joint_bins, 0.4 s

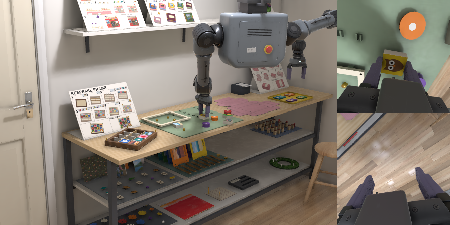R joints -36 106 15 102 -66 9 111, 389 -533 304, 0 0 -100, 0 -100 0, 94. L joints 22 -9 -21 60 1 -84 -42, 522 47 56, 0 0 -100, -90 -44 0, 49. Torso joints 669. Base. Camera -2161 1072 908, 92 -27 -28, -28 -96 1

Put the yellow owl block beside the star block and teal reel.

128 128 128 128 128 128 128 255 106 140 133 180 148 100 153 107 128 128 128 128
